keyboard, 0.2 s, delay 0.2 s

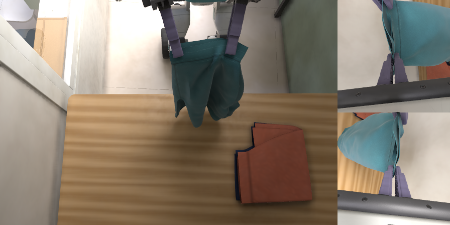R 22 673 333, 28 66 -70, 1 -73 -68, 7. L 154 673 336, -17 43 -89, -1 90 44, 5. Base. Camera 1193, 0 97 25, 100 0 0

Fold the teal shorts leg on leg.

R> d1 f1 w10 i4 e1 j1 L> d1 f1 w11 i1 q3 l2 x1
